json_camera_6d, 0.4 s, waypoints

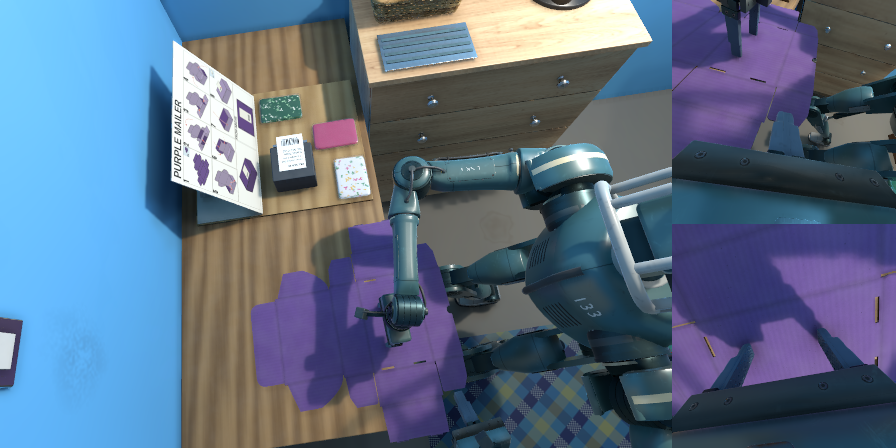R 129 257 993, -9 37 93, -17 -92 35, 89. L 290 407 905, -21 -55 81, 97 -24 9, 0. Base. Camera 1822, -5 -35 -94
{"right": {"position": [0.129, 0.257, 0.993], "rotation": [-0.982, 0.123, -0.140, -0.166, -0.921, 0.353], "gripper": 0.089}, "left": {"position": [0.290, 0.407, 0.905], "rotation": [-0.143, -0.800, -0.583, 0.968, -0.236, 0.086], "gripper": 0.000}, "base": [0.000, 0.000, 0.000]}

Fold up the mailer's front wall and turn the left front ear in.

{"right": {"position": [0.130, 0.262, 1.004], "rotation": [-0.983, 0.125, -0.135, -0.165, -0.923, 0.348], "gripper": 0.090}, "left": {"position": [0.326, 0.420, 0.923], "rotation": [-0.114, -0.595, -0.795, 0.965, -0.255, 0.053], "gripper": 0.001}, "base": [0.000, 0.000, 0.000]}
